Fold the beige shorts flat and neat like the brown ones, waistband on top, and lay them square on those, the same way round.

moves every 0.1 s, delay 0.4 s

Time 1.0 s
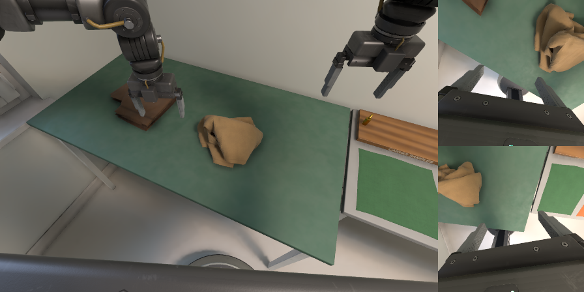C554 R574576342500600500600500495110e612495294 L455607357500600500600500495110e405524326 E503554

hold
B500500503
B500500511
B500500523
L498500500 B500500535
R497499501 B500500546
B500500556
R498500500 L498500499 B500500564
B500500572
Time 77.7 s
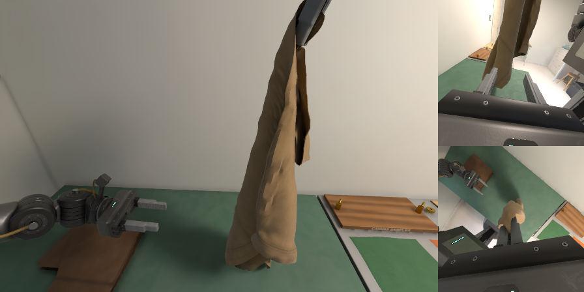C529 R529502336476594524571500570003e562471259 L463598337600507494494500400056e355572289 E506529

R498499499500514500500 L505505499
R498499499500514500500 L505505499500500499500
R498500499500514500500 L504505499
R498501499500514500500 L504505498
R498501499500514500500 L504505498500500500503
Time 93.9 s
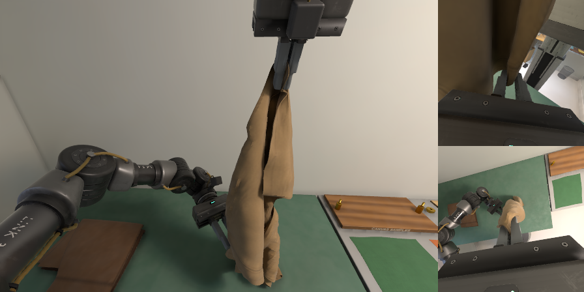C529 R524518335502595531600499495003e557472261 L507614329549525416414500449012e428562332 E506529

hold
hold
hold
L499499500500500500490
hold
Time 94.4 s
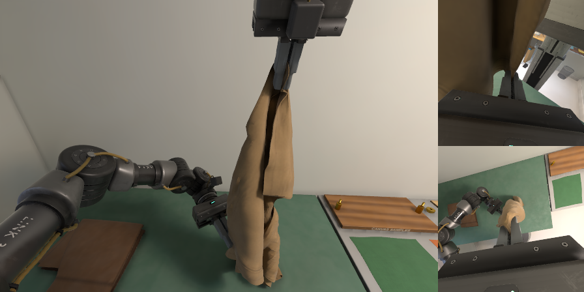C529 R524518335502595531600499495003e557472261 L507614329549525416414500449003e428563332 E506529

hold
hold
hold
hold
hold
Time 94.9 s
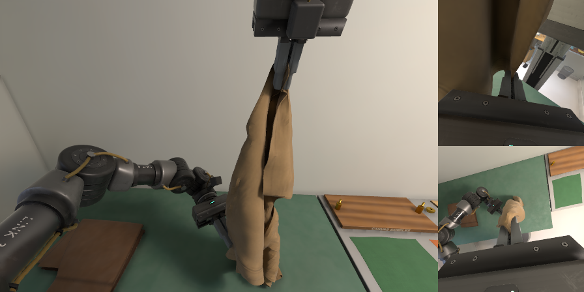C529 R524518335502595531600499495003e557472261 L507614329549525416414500449003e428562332 E506529

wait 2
R501499499 L499499499500499500500
R502499499500498500500 L497498499501498500500
R503498499500497500500 L494496500501496501500
R503498498500496500500 L492494501502495502500
R504498498500495500500 L490492500502494502500
R505498498500493500500 L488491500502493502500
R507498498500492501500 L486490500502492502500
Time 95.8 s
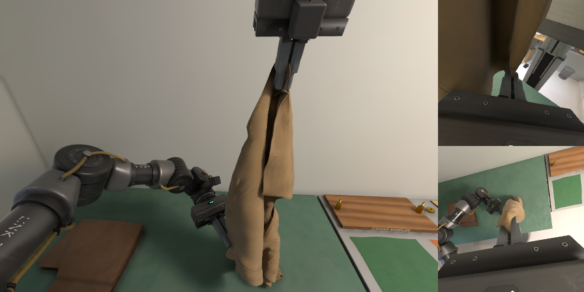C529 R525518335502595531600499497003e558472261 L506614329551525417415500448003e426562332 E506529

R507498497500491500500 L484489501503491503500
R508498497500491500500 L483488501503490503500e466483490
R508497497500490500500 L483487501503490503500e467484489
R508497498499490500500 L483487500503490503500
R508497498499491500500 L484488500503490503500
